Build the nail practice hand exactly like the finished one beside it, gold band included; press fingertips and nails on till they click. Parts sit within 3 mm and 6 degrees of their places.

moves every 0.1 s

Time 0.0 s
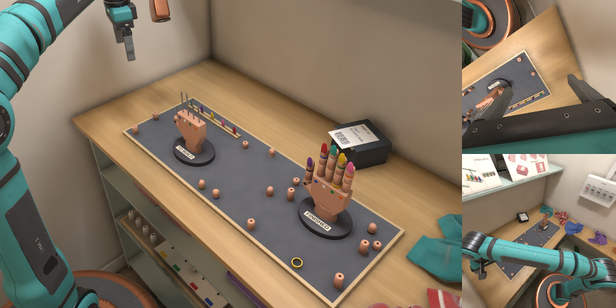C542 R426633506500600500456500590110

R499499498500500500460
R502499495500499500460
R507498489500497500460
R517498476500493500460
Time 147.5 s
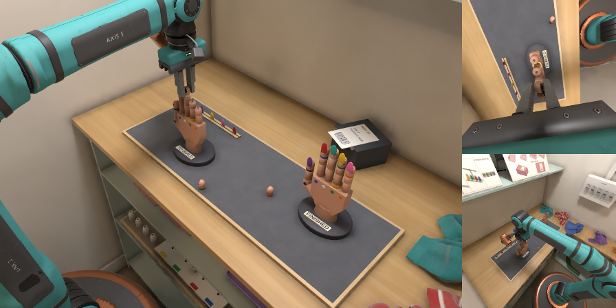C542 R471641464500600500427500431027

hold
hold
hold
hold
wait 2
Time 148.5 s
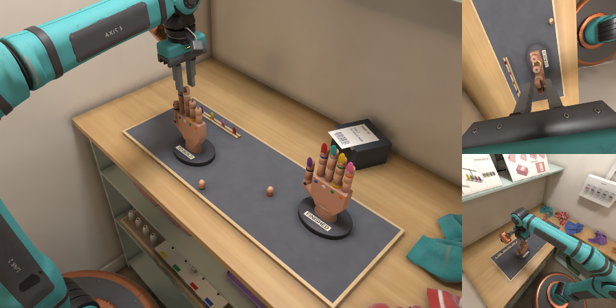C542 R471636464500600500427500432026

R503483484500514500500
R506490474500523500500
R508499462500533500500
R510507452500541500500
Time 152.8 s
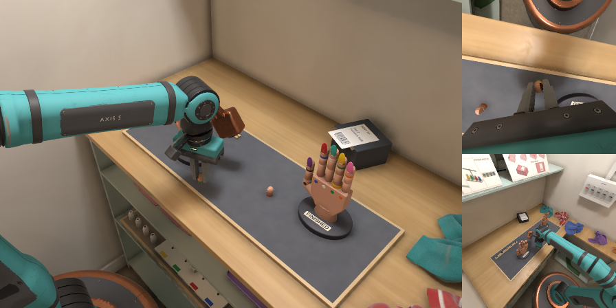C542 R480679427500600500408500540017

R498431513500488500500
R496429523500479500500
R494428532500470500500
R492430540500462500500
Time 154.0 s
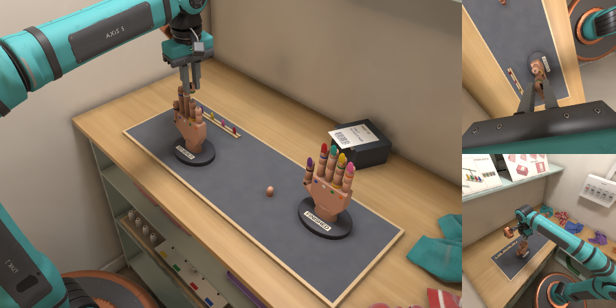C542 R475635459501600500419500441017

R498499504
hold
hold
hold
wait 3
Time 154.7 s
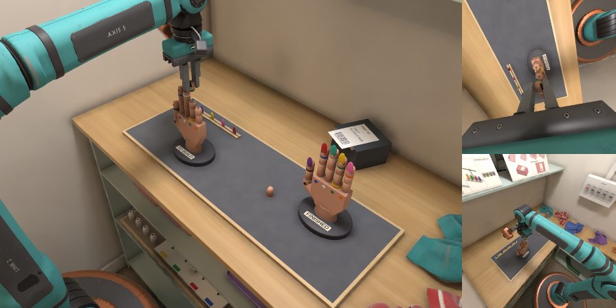C542 R475635460500600500421500438017

R500504499
R500509499
R500513499
R499514499
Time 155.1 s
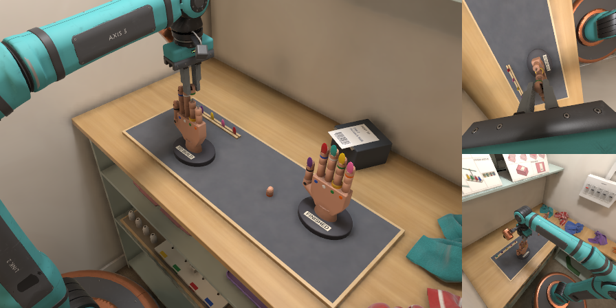C542 R475638460500600500421500438017

R499512499
R499510499
R499508499
R499508499
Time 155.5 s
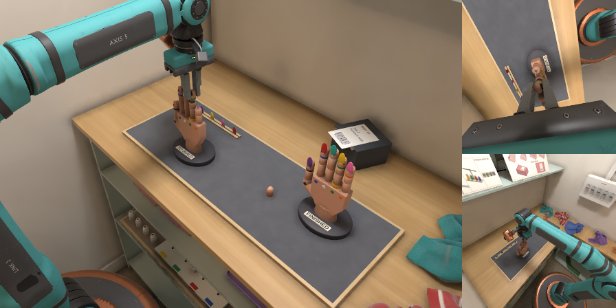C542 R475641460500600500421500438017

R499509499
R499511499
R500512499
R500513500
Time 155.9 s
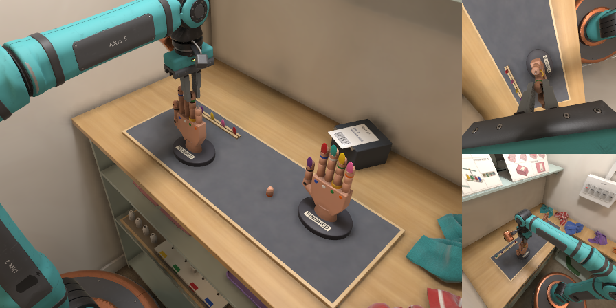C542 R475643460500600501421500438017

hold
hold
R500503499
R499498499
R499497499
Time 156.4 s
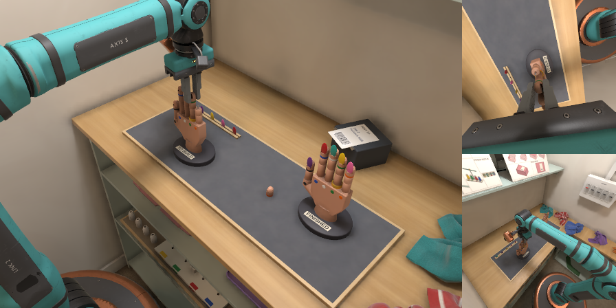C542 R475644460499600500421500438017

R499497499500500499500
hold
hold
R500497499500500500510
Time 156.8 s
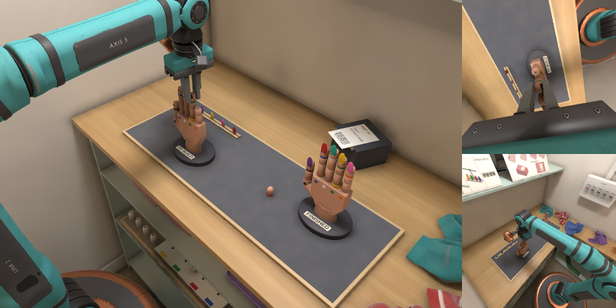C542 R475644460500600500421500438017

R500497499500500500509
hold
hold
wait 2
R499489500
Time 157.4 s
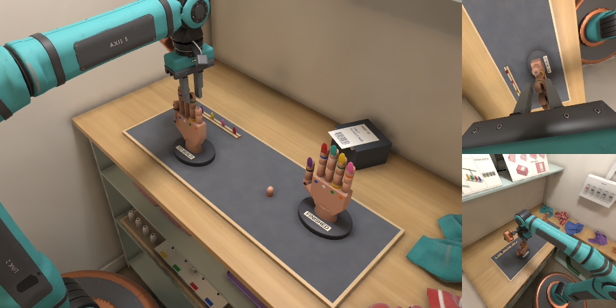C542 R475643460500600500421500438026

R500480499
R503476496500503500500
R509479490500508500505
R523489480500518500500
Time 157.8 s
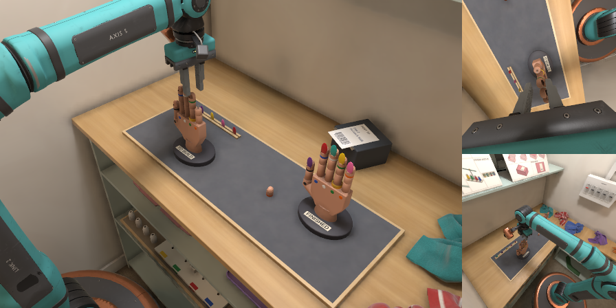C542 R477636459500600500418500442031

R537502468500527500500
R549519458500536500500
R556533452500542500500
R557547450499543499500
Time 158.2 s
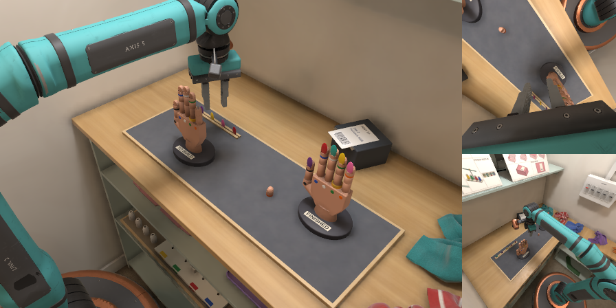C542 R492643446499600501402499478031

R556556451499542499500
R554562453499541499500
R553564454499540499500
R551564455499539499500
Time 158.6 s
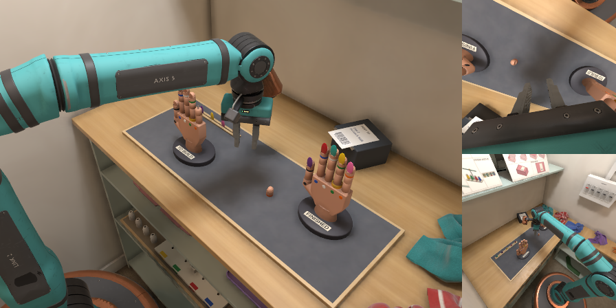C542 R510662431499600500403499523031

R548560458499536499500
R538548466500529499500
R527534476500521499500
R514519486
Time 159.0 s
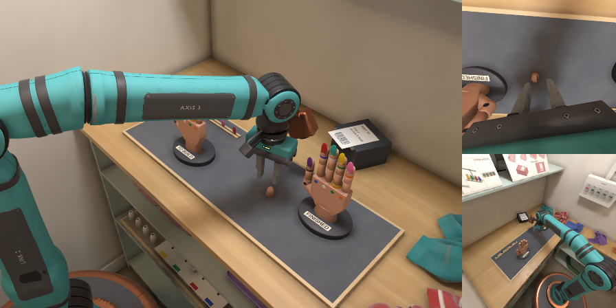C542 R522677421499600500415499553031

R506508493
hold
hold
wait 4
R499499501
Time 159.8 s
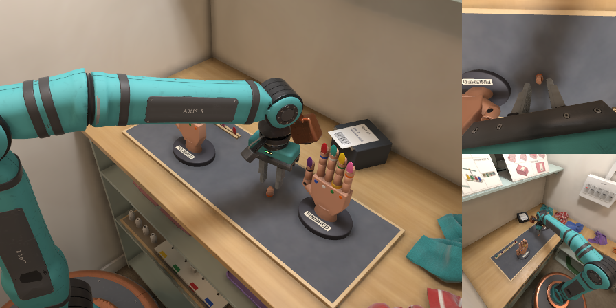C542 R523679420500600500416500554031

hold
hold
hold
R499503500
R499508500
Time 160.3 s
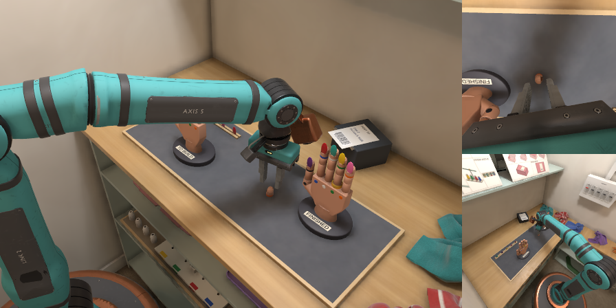C542 R523679420500600500416500554031

R499515500
R499520500
R499520500
R499516500
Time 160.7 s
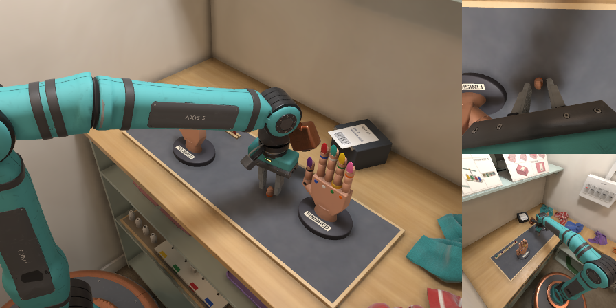C542 R523685420500600500416500554031

R499510500
hold
hold
R499499500500501500469
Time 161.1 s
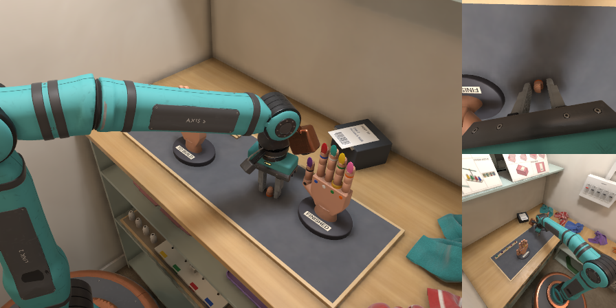C542 R523688421500600500416500554028

hold
hold
hold
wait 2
R497490501500498500500
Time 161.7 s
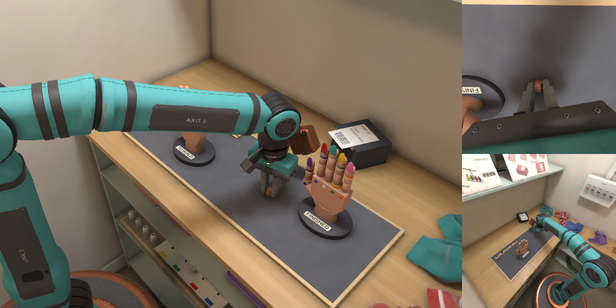C542 R523687421500600500417500555017

R495480503500496500500
R487461509500488500500
R479446516500480500500
R469435524500471500500
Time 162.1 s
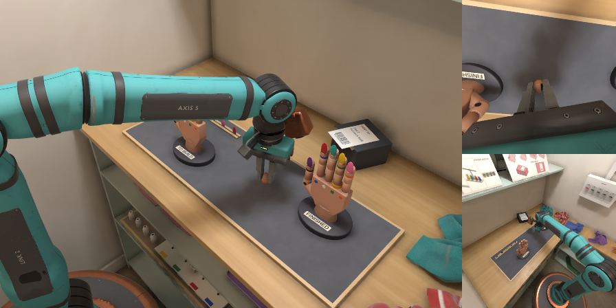C542 R519675424500600500409500542017

R461431530500464500500
R457430534500459500500
R454431536500456500500
R452433537501454501500
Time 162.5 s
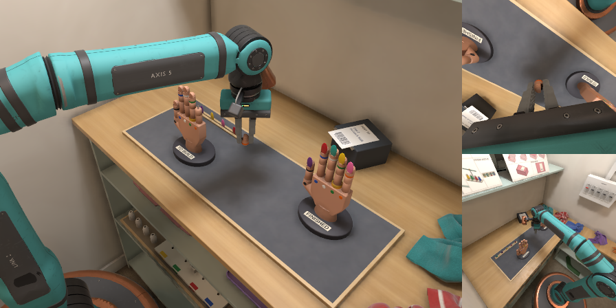C542 R506653435501600499400501498017

R450439538501453501500
R449452539500451501500
R449468540500451501500
R451482538500454501500
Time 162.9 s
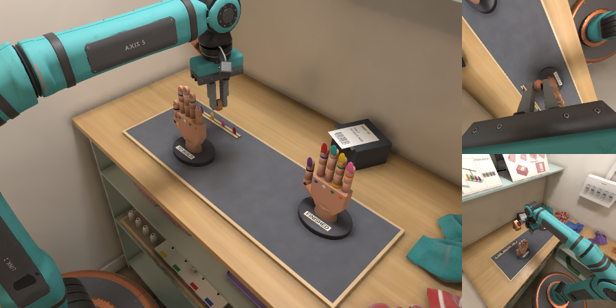C542 R490638447501600500415501447017

R456492534500459501500
R467497526501468501500
R477499517501478501500
R487500509501487501500
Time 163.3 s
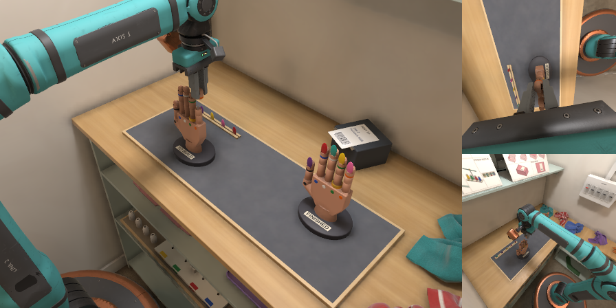C542 R479637455500600500438500422017

hold
R497500501500498500500
hold
hold
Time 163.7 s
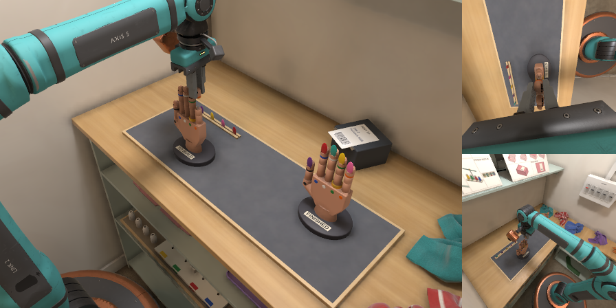C542 R478638456500600500441500420017

hold
hold
hold
hold
R500499498
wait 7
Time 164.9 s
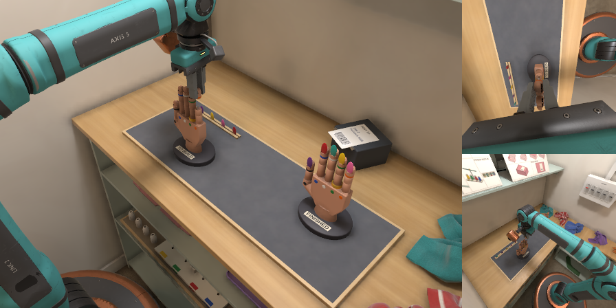C542 R479638456500600500441500420017

R499504500
R498508500
R498513500
R499513500
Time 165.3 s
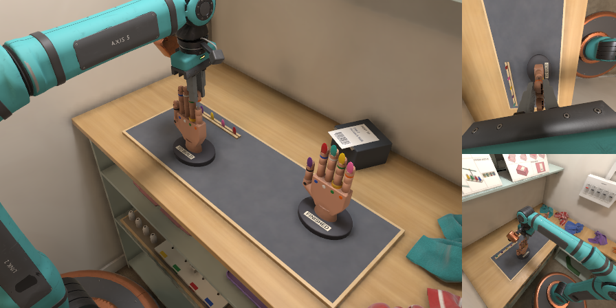C542 R478641456500600500441500420017

R499512500
R499510499
R499508499
R499508499
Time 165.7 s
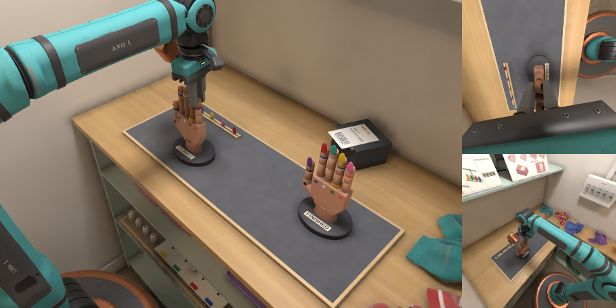C542 R478644456500600500441500420017

R500508499
R500511499
R499512500
R499513500
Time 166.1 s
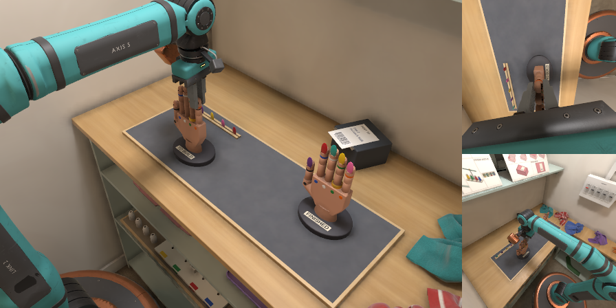C542 R478645456501600501441501420017

hold
R499510500
R499501500
R499497500
